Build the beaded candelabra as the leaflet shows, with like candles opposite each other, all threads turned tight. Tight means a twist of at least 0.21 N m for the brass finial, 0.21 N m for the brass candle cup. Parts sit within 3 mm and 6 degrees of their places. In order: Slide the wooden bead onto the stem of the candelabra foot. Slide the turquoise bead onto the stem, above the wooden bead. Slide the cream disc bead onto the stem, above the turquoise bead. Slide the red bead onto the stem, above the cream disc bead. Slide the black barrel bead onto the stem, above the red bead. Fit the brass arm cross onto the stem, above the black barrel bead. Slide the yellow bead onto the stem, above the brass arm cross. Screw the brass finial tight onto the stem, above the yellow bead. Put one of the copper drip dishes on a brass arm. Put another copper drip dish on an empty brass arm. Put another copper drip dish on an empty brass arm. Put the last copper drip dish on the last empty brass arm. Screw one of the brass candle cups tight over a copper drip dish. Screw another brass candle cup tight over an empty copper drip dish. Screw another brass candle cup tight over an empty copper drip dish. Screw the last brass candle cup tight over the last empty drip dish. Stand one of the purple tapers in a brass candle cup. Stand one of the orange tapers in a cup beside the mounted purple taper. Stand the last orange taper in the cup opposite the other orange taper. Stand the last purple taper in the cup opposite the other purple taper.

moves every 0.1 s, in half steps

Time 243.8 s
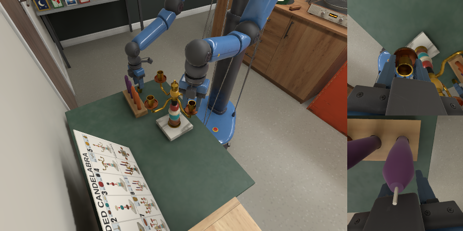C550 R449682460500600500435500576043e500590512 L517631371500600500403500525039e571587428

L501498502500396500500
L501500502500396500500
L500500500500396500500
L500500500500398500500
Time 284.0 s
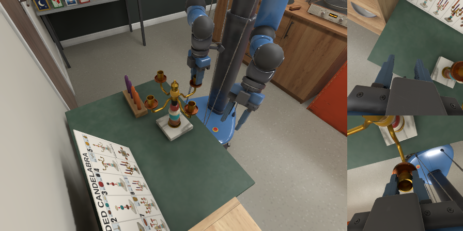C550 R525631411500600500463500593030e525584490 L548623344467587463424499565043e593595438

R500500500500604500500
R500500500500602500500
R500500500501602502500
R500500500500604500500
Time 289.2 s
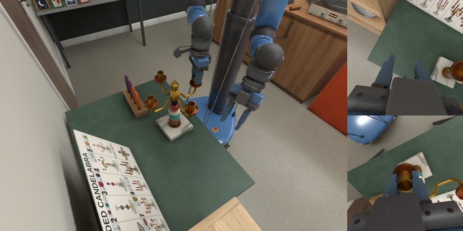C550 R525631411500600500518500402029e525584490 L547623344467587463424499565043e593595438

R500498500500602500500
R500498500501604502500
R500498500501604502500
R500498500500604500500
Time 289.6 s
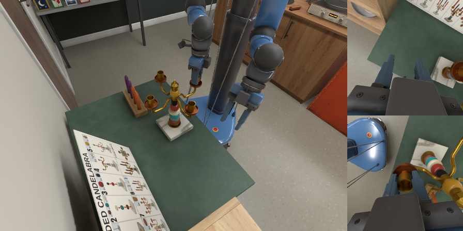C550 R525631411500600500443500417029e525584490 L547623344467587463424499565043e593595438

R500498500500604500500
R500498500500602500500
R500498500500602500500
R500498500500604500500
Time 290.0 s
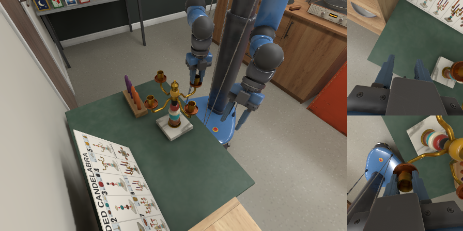C550 R525631411500600500402500481029e525584490 L547623344467587463424499565043e593595438

R500498500500604500500
R500498500500604500500
R500498500500604500500
R500498500500604500500
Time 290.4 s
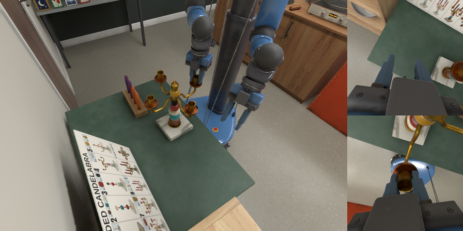C550 R525631411500600500418500557029e525584490 L547623344467587463424499565043e593595438

R500498500500604500500
R500498500500602500500
R500498500500602500500
R500498500501604502500
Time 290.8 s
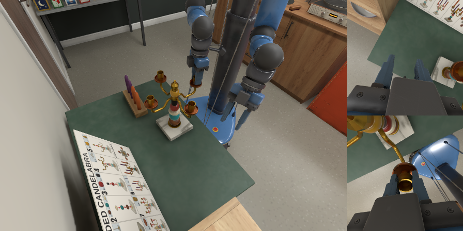C550 R525631411500600500482500598029e525584490 L547623344467587463424499565043e593595438

R500498500501604502500
R500498500500604500500
R500498500500604500500
R500498500500604500500
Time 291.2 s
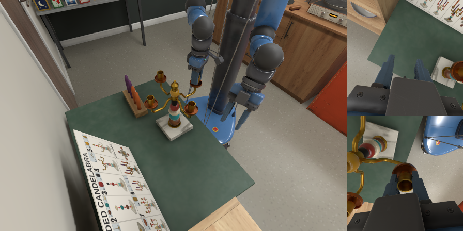C550 R525631411500600500558500582029e525584490 L547623344467587463424499565043e593595438

R500498500500602500500
R500498500500600500500
R500498500500584500500
R500498500500560500500
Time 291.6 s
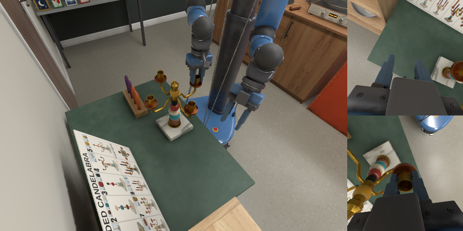C550 R525631411500600500596500528029e525584490 L547623344467587463424499565043e593595438

R500498500500532500500
hold
R500498500500502500500
hold
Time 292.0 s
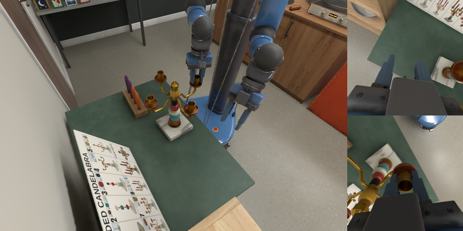C550 R525631411500600500598500519029e525584490 L547623344467587463424499565043e593595438

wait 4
R500496500
hold
hold
R500496500500480500510
R500496500500456500500
R500496500500430500500
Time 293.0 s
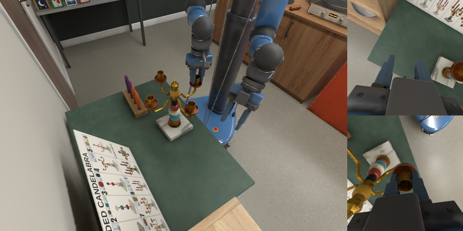C550 R525631411500600500591500540029e525584490 L547623344467587463424499565043e593595438

R500496500500408500500
R501498502500400500500
R501500502500398500500
R500500500500396500500
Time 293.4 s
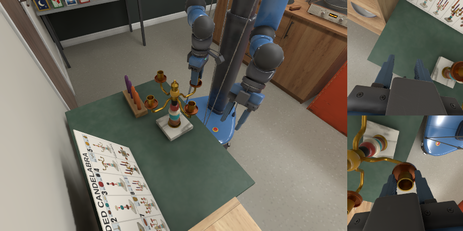C550 R525631410500600500538500592039e525584490 L547623344467587463424499565043e593595438

R500498500500396500500
R498498501502396499500
R500500503502396499500
R501500502500398500500
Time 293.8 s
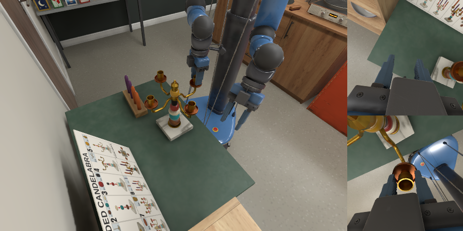C550 R525631411500600500461500592039e525584489 L547623344467587463424499565043e593595438

R500500500500398500500
R500498500500396500500
R500498500500396500500
R501500502500396500500
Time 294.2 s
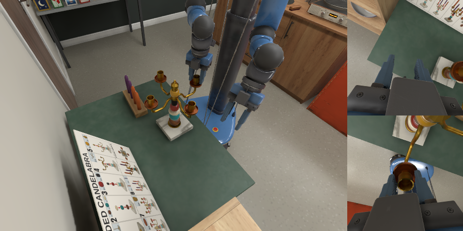C550 R525631410500600500407500537039e525584489 L547623344467587463424499565043e593595438

R500500500500398500500
R500500500500398500500
R500500500500396500500
R500500500500396500500
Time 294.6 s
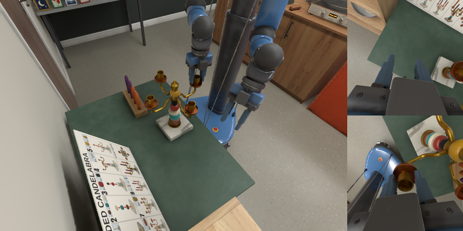C550 R525631410500600500408500461039e525584489 L547623344467587463424499565043e593595438

R500498500500396500500
R500498500500396500500
R500500500500396500500
R501500502500398500500
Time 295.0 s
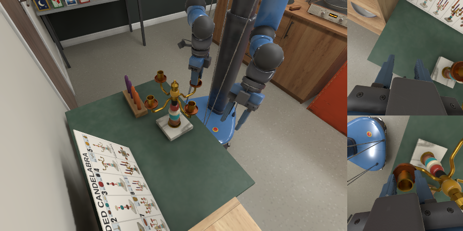C550 R525631410500600500463500407039e525584489 L547623344467587463424499565043e593595438

R501498502500398500500
R498500501500396500500
R500500500500396500500
R500500500500396500500
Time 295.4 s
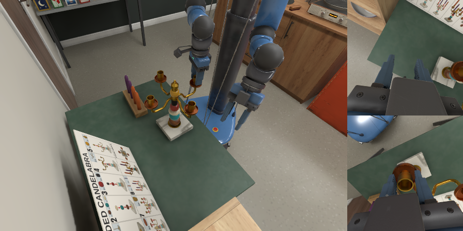C550 R525631410500600500540500408039e525584489 L547623344467587463424499565043e593595438

R500498500500396500500
R500498500500396500500
R500500500500400500480
R500500500500418500500
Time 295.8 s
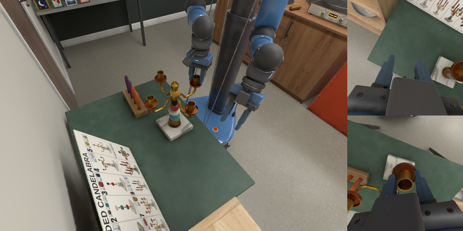C550 R525631410500600500592500461039e525584489 L547623344467587463424499565043e593595438

R501500502500442500500
R501498502500486500500
R501500502500530500500
R501500502500568500500
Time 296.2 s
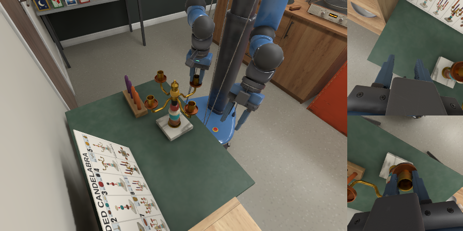C550 R525631410500600500592500460029e525584489 L547623344467587463424499565043e593595438

R501500502500594500500
R501500502500602500500
R501500502500604500500
R501500502500604500500
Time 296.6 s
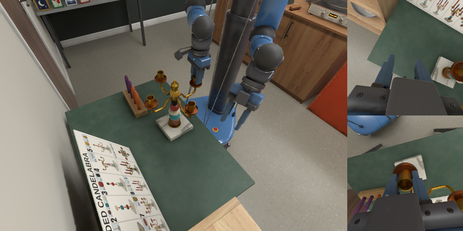C550 R525631411500600501537500407029e525584489 L547623344467587463424499565043e593595438

R501500502500602500500
R500500500500602500500
R502500499500604500500
R502500499500604500500
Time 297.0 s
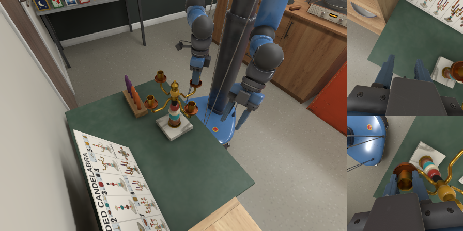C550 R525631411500600500461501408029e525584489 L547623344467587463424500565043e593595438

R502500499500604500500
R502500499500604500500
R502500499501602502500
R502500499501602502500
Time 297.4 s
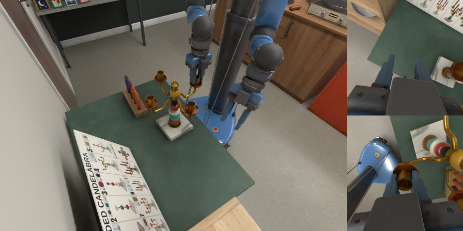C550 R525631411500600500407500462029e525584489 L547623344467587463424500565043e593595438

R500500500500604500500
R500500500500604500500
R500500500500604500500
R500500500501604502500
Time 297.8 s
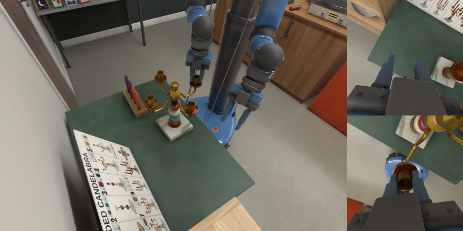C550 R525631411500600500408500540029e525584490 L548623344467587463424499565043e593595438

R499500498501604502500
R499500498501604502500
R499500498501604502500
R499500498501602502500
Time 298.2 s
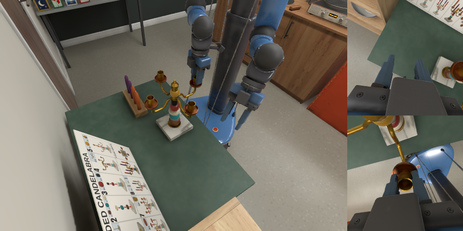C550 R525631411500600500463500593029e525584490 L548623344467587463424499565043e593595438

R500500500501604502500 L500500500
R500500500501604502500
R498500501501604502500
R498500501501604502500
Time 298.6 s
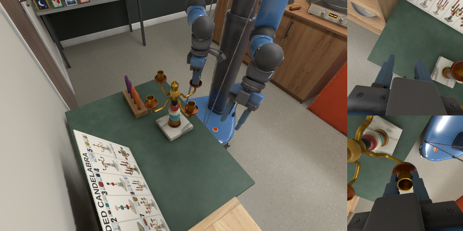C550 R525631410500600500540500592029e525584490 L547623344467587463424499565043e593595438

R498500501501604502500
R498500501501604502500
R498500501501600502500
R498500501500582500500
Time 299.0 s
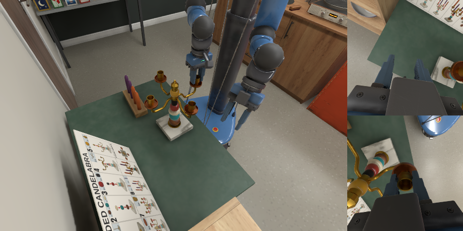C550 R525631410500600500592500539029e525584490 L548623344467587463424499565043e593595438

R498500501500560500500
R500500500502534499500
hold
hold
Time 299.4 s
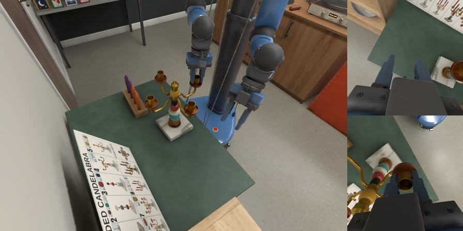C550 R525631410500600500598500519029e525584490 L547623344467587463424499565043e593595438

hold
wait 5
R500502503500480500510
R501502502500456500509
R500502500502430499500
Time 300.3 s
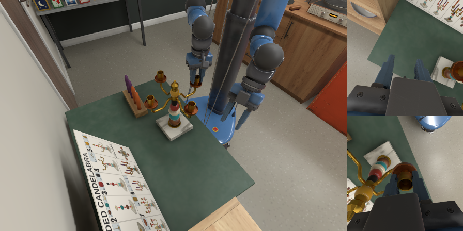C550 R525631410500600500594500534029e525584490 L547623344467587463424499565043e593595438

R498502501502408499500
R500500500500398500500
R500500500500398500500
R501500502500396500500
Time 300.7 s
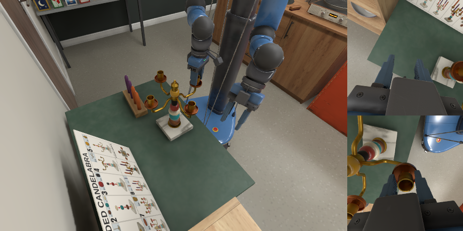C550 R525632410500600500547500588038e525584489 L547623344467587463424499565043e593595438

R500500500500396500500
R500500500500396500500
R500500500500396500500
R501500502500398500500
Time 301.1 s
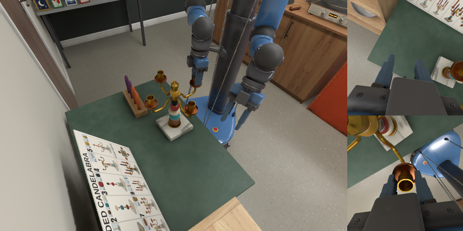C550 R525632410500600500470500595038e525584489 L547623344467587463424499565043e593595438

R501500502500398500500
R500500500500396500500
R500498500500396500500
R500498500500398500500
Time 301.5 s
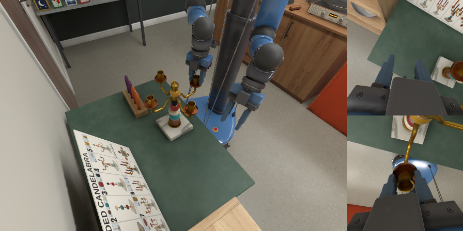C550 R525632411500600500411500546038e525584490 L547623344467587463424499565043e593595438

R500500500500398500500
R500500500500396500500
R500500500500396500500
R500500500500396500500
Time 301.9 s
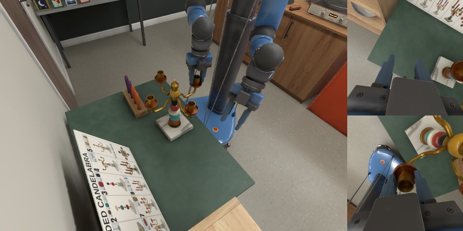C550 R525632410500600500405500470038e525584490 L547623344467587463424499565043e593595438

R500500500500396500500
R500498500500398500500
R498498501500398500500
R498500501500396500500
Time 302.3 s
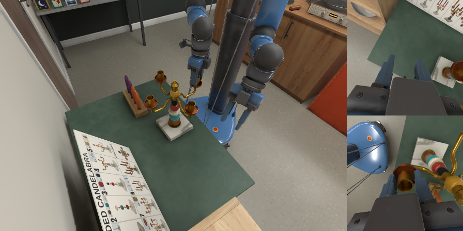C550 R525632410500600500454500411038e525584490 L547623344467587463424499565043e593595438

R501500502500396500500
R501500502500398500500
R500498500500396500500
R500500500500396500500
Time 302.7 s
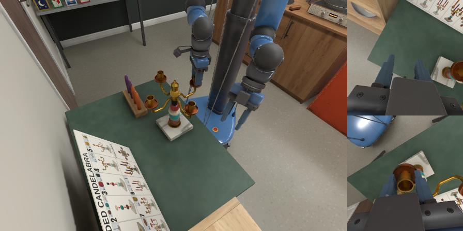C550 R525632411500600500531500405038e525584490 L547623344467587463424499565043e593595438

R500500500500398500500
R500500500500398500500
R500498500500400500480
R500498500500416500500
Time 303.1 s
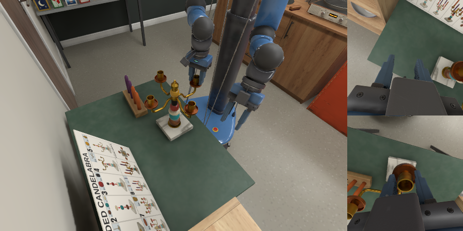C550 R525632410500600501589500453038e525584489 L547623344467587463424499565043e593595438

R501500502500442500500
R501500502500486500500
R500500500500530500500
R500498500500568500500
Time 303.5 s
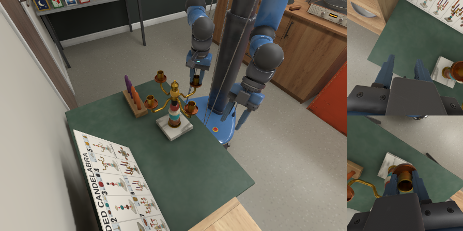C550 R525632411500600501594500466029e525584489 L547623344467587463424499565043e593595438

R500498500500592500500
R500498500500600500500
R500498500498602501500
R500500500498604501500
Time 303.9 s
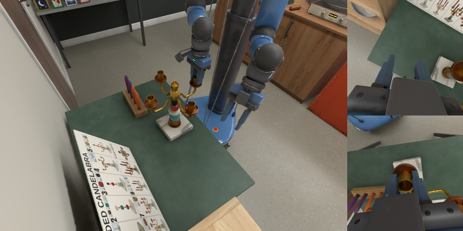C550 R525632411500600500547500412029e525584490 L547623344467587463424499565043e593595438

R500500500500604500500
R500498500500602500500
R500498500500602500500
R500498500500604500500
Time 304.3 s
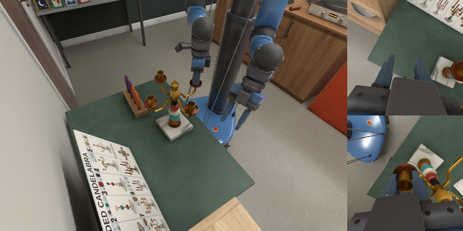C550 R525632411500600500471500404029e525584490 L547623344467587463424499565043e593595438

R500498500500604500500
R500498500500602500500
R500498500501602502500
R500498500501602502500
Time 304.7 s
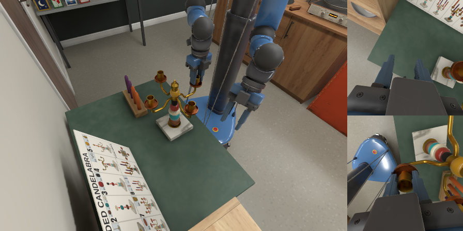C550 R525632411500600500412500452029e525584490 L547623344467587463424499565043e593595438

R500498500500604500500
R500500500500604500500
R500500500500602500500
R500498500500602500500
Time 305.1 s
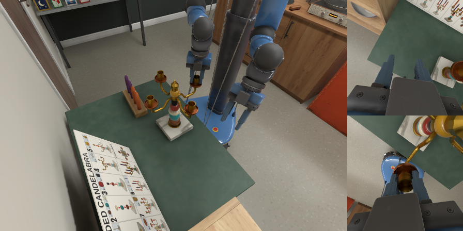C550 R525632411500600500404500528029e525584490 L547623344467587463424499565043e593595438

R500498500500604500500
R500498500500604500500
R500498500500602500500
R500500500500602500500
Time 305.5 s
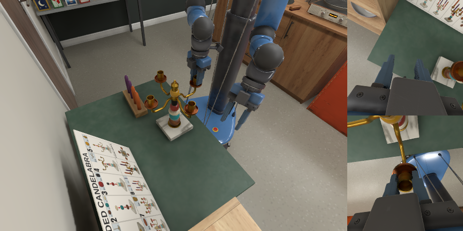C550 R525632411500600500452500588029e525584490 L547623344467587463424499565043e593595438

R500500500500604500500
R500498500501604502500
R500498500501602502500
R500498500500602500500
